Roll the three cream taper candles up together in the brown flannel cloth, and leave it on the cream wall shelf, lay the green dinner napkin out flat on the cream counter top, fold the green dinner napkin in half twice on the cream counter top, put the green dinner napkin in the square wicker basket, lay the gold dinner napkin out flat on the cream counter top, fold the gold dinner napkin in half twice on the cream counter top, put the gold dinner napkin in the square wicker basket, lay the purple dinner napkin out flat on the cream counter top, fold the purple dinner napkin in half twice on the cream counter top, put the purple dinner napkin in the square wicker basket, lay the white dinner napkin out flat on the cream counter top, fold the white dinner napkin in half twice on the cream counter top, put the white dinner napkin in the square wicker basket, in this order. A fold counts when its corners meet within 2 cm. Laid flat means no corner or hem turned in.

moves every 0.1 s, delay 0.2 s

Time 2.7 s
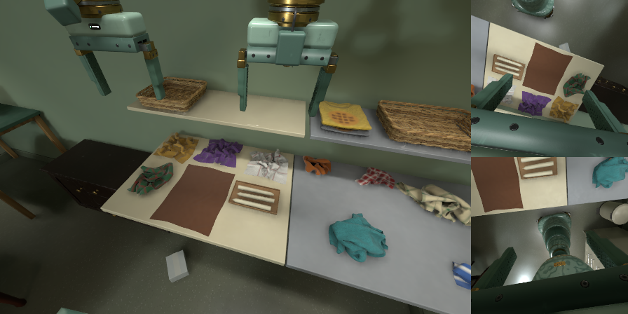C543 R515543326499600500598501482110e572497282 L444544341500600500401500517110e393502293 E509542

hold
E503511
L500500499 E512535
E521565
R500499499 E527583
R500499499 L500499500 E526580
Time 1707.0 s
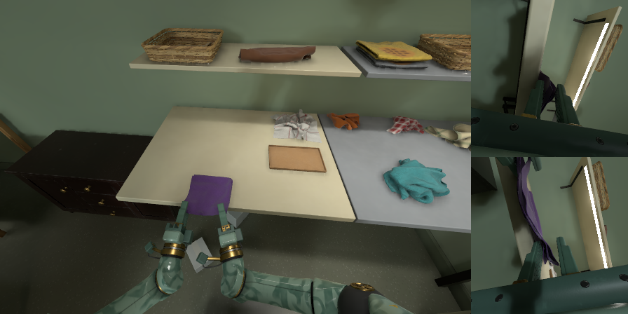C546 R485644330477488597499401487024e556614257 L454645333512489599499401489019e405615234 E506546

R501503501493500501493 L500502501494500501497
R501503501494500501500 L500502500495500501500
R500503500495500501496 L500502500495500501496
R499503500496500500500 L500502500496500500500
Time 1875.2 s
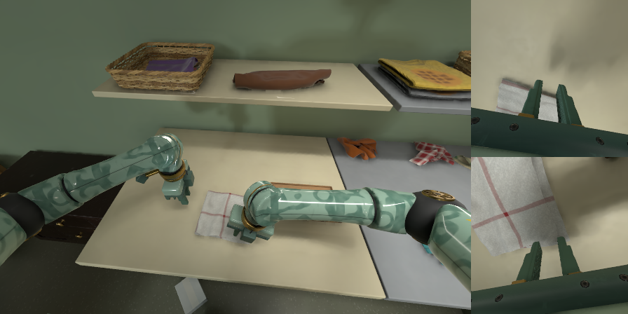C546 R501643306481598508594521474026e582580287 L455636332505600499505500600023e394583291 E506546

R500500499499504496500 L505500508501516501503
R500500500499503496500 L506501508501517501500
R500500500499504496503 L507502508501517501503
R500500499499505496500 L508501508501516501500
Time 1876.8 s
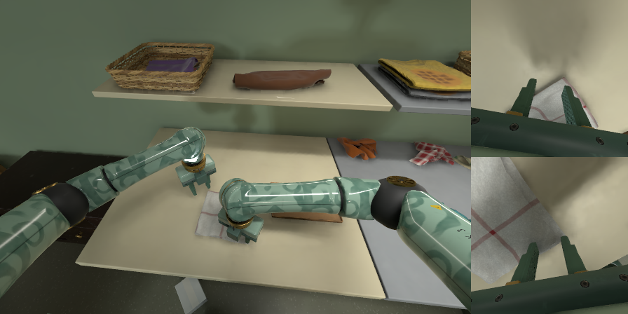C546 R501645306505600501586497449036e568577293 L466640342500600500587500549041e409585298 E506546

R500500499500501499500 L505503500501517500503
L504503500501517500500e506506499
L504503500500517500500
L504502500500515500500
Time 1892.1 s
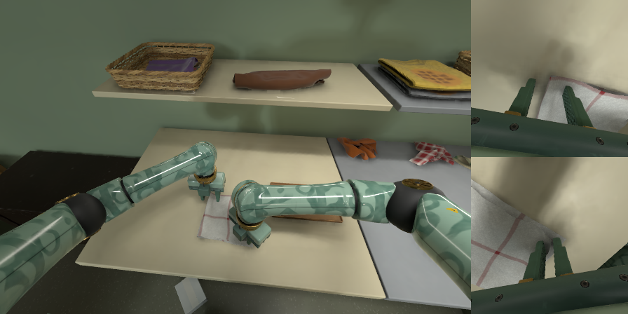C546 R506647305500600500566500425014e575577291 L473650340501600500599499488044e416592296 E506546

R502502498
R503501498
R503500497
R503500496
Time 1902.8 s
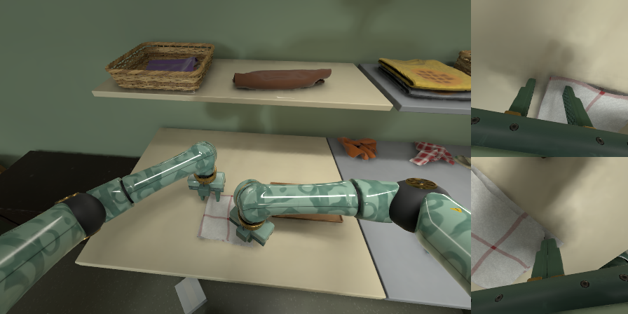C546 R507646305500600500577500437010e576576291 L473650340501600500599499488044e416592296 E506546

R500495499501491499509
R500496499501490499500
R499497499501490499509
R500498499501490500500
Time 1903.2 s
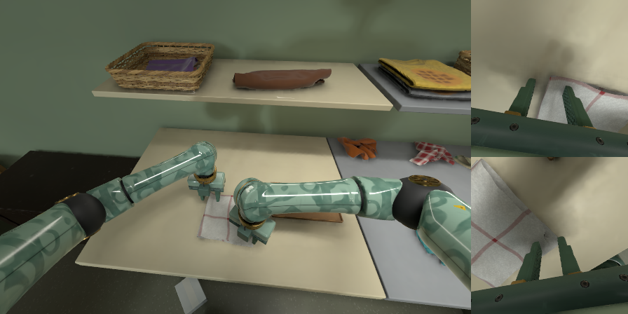C546 R507644304501600501583500445027e576575292 L473650340501600500599499488044e416592296 E506546

R500498499501491500509e500503498
R500498500500492500500
R499499500500494499500
R500500500501497499500
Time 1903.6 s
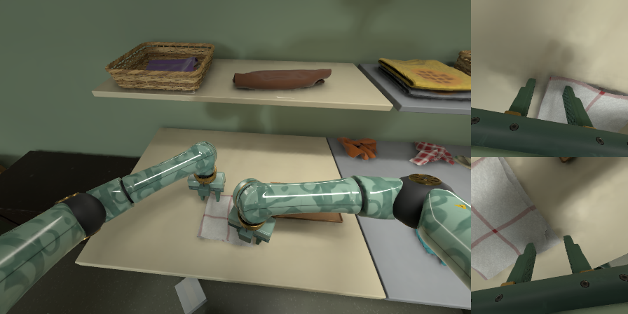C546 R507643304501600503591500458045e576575292 L473650340501600500599499488044e416592296 E506546

hold
hold
R500499500500496501500
R500499500501492501500
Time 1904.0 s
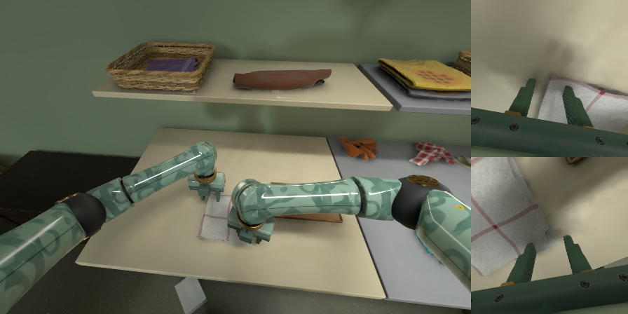C546 R507643304502600504593500463045e576575292 L473650340501600500599499488044e416592296 E506546

R500500501502489501500
R500500501502487500500
R501500501502486500500
R501500500502485501503
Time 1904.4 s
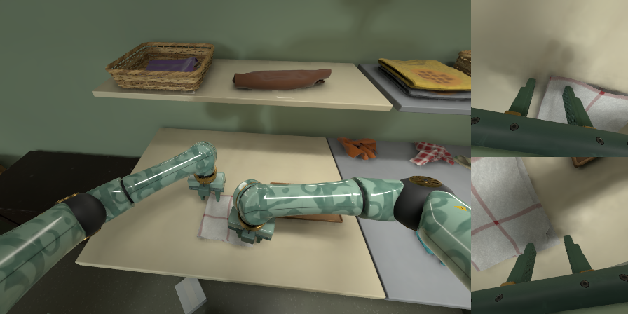C546 R507642304500600505596501473045e577576291 L473650340501600500599499488044e416592296 E506546

R501500500502485501500
R501500501503484501500
R501500501503482501500
R501500500503482501500
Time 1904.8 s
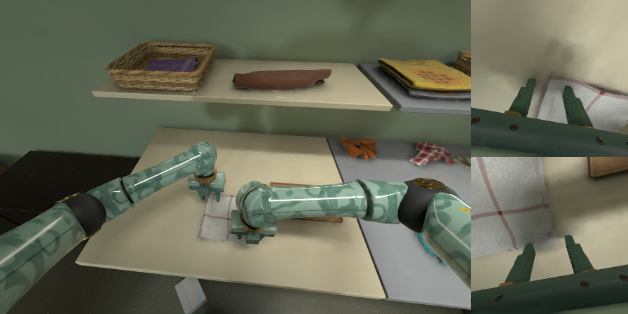C546 R507642305498600508600502495048e578576291 L473650340501600500599499488044e416592296 E506546

R501500500502482501500
R501500500502481501500
R501499501503481502500
R501499501503481502500
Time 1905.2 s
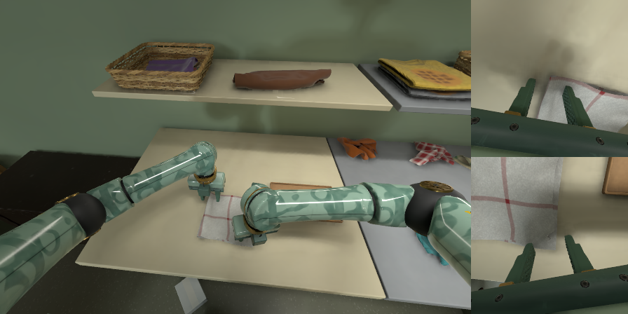C546 R508643305494599511598503522048e581577289 L473650340501600500599499488044e416592296 E506546

R501500501503482501500
R501500500503482501500
R500500500503482501500
R501500500503483501500
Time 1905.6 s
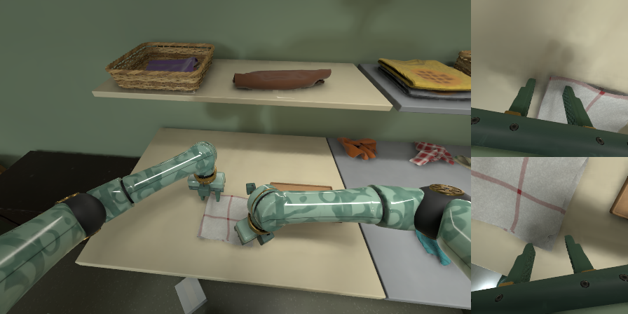C546 R508643305489598513587504549048e584577288 L473650340501600500599499488044e416592296 E506546

R501500500502484501500
R500500500502485501500
R500500500502486501500
R501500500502487501503
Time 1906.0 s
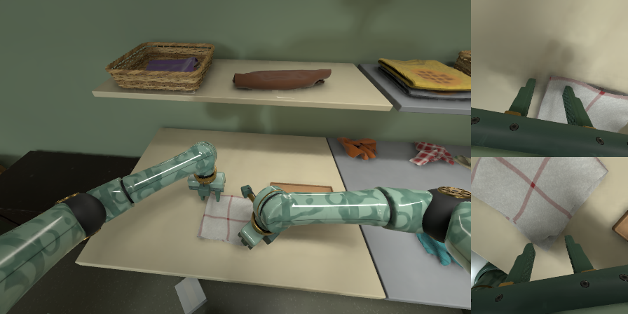C546 R508643305484598513572502570048e587577286 L473650340501600500599499488044e416592296 E506546

R501499500502489500500
R500499500502491500500
R499500500501495501500
R500500500500498501500
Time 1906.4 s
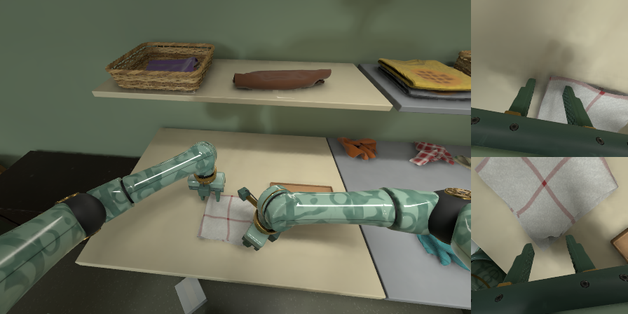C546 R509642305480597513557500582051e589577286 L473650340501600500599499488044e416592296 E506546

hold
hold
hold
R500500499500496498496
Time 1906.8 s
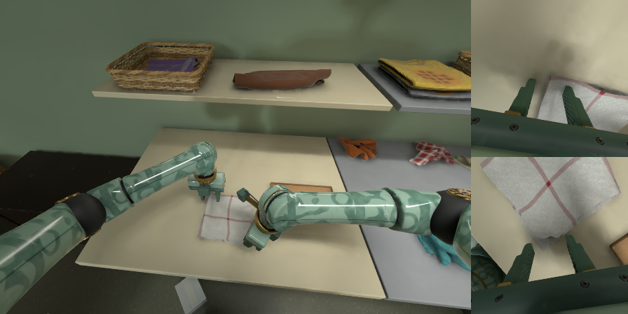C546 R509642306479597513552500585051e589577285 L473650340501600500599499488044e416592296 E506546

R500500500500492497493
R499500501501488497500
R499500501501486496500
R499501502500485496500
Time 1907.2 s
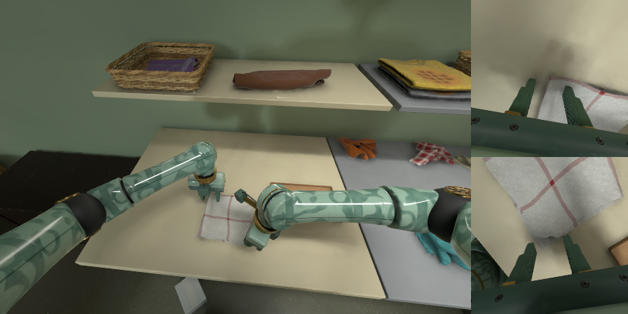C546 R508643306481597511545499589044e589576286 L473650340501600500599499488044e416592296 E506546

R499501502500484496495
R499501502501482495500
R499501502501482495497
R499501503501482495500
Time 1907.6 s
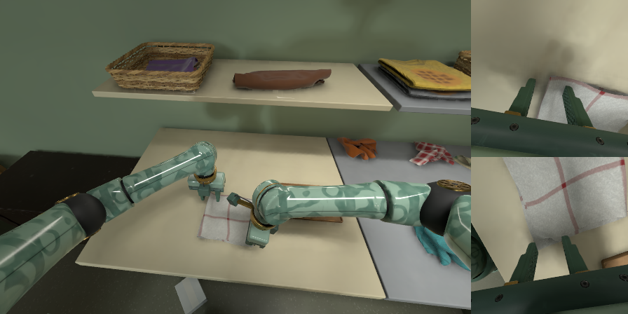C546 R508643306484598508522496597039e586574288 L473650340501600500599499488044e416592296 E506546

R499501503501482495497
R499501503500482495500
R499501503500482495497
R499501502501484495500
